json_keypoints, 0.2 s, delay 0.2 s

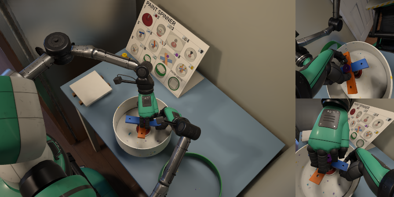R 490 -90 117, -33 33 -88, 70 71 0, 14, tips 15 26 124, 15 65 125, 7 45 63, -10 43 56, -22 42 50. L 446 -48 142, 2 3 -100, 55 84 4, 38, tips 16 -20 124, 24 -73 125, 6 -73 126, -10 -40 61, -22 -40 56. Base. Camera 131 -439 1096, 35 40 -85, 77 -64 1
{"right": {"points": [529.8, -129.6, 222.7, 478.3, -101.7, 116.6, 502.0, -77.8, 116.8], "thumb": [15.5, 26.2, 124.1], "index": [14.9, 65.3, 125.1], "middle": [6.8, 44.5, 63.0], "ring": [-10.0, 43.3, 55.8], "little": [-22.1, 41.5, 50.5]}, "left": {"points": [444.3, -51.3, 261.7, 462.1, -23.1, 142.8, 430.2, -71.9, 140.7], "thumb": [15.7, -19.6, 124.4], "index": [24.3, -73.0, 125.0], "middle": [6.0, -73.0, 125.5], "ring": [-10.0, -39.9, 61.1], "little": [-21.7, -39.8, 55.7]}, "base": [0.0, 0.0, 0.000]}

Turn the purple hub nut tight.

{"right": {"points": [529.6, -129.1, 220.5, 482.7, -96.8, 114.4, 497.1, -82.1, 114.5], "thumb": [15.8, 45.9, 118.3], "index": [18.1, 45.8, 118.9], "middle": [6.8, 44.6, 63.0], "ring": [-10.2, 42.7, 55.7], "little": [-21.8, 41.5, 50.4]}, "left": {"points": [444.1, -49.6, 261.9, 440.0, -18.6, 142.4, 450.9, -76.1, 141.5], "thumb": [15.0, -20.0, 124.4], "index": [24.3, -73.4, 125.1], "middle": [6.0, -73.1, 125.6], "ring": [-9.9, -40.5, 65.1], "little": [-21.8, -40.0, 57.9]}}
